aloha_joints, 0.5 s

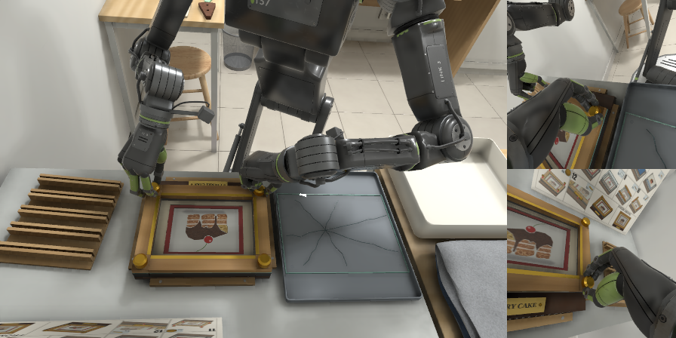R joints 20 21 -35 114 7 -88 39, 466 -122 856, 0 0 -100, 100 1 0, 17, tips 13 30 124, 25 60 125, 6 63 124, -9 40 58, -21 40 52. L joints 37 36 -50 104 83 -80 -60, 368 89 857, 0 -1 -100, 32 95 -1, 15, tips 23 -35 123, 25 -66 125, 5 -64 125, -9 -40 60, -21 -39 54. Torso joints 458. Base. Camera 828 210 1452, -64 -20 -75, -39 92 9
[0.650, 0.633, -0.877, 1.809, 1.455, -1.402, -1.047, 0.15, 0.023, -0.035, 0.123, 0.025, -0.066, 0.125, 0.005, -0.064, 0.125, -0.009, -0.040, 0.060, -0.021, -0.039, 0.054, 0.357, 0.366, -0.612, 1.982, 0.122, -1.533, 0.678, 0.17, 0.013, 0.030, 0.124, 0.025, 0.060, 0.125, 0.006, 0.063, 0.124, -0.009, 0.040, 0.058, -0.021, 0.040, 0.052, 0.458, 0.000, 0.000, 0.000]

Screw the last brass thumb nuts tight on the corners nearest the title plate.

[0.653, 0.632, -0.876, 1.812, 1.455, -1.407, -1.041, 0.33, 0.016, -0.024, 0.124, 0.024, -0.071, 0.125, 0.006, -0.071, 0.125, -0.010, -0.040, 0.064, -0.021, -0.039, 0.056, 0.360, 0.364, -0.613, 1.977, 0.123, -1.534, 0.677, 0.36, 0.015, 0.023, 0.124, 0.024, 0.073, 0.125, 0.006, 0.070, 0.125, -0.009, 0.041, 0.064, -0.021, 0.039, 0.056, 0.458, 0.000, 0.000, 0.000]
